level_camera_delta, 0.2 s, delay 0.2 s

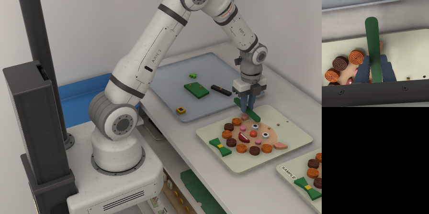R 281 903 1246, -1 100 0, 91 1 43, 19. Base. Camera 1808, -2 58 81, 100 3 0

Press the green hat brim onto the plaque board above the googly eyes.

R563506445499495499481 B500500500
